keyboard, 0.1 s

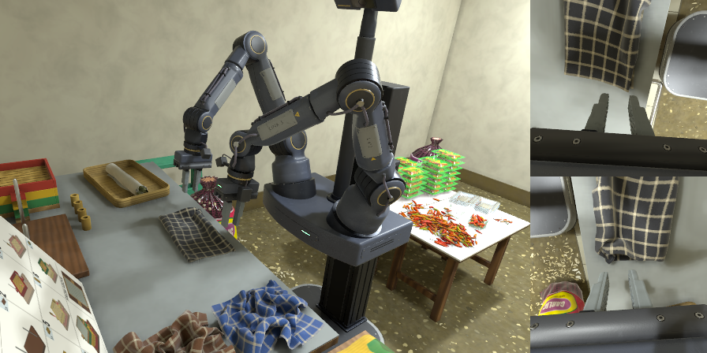R -204 518 1088, -9 99 -7, -79 -12 -60, 26. L -56 517 890, -13 99 -10, 79 17 59, 26. Base. Camera 1390, 3 39 92, 100 -7 0

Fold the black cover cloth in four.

R> d1 f3 s2 l1 z24
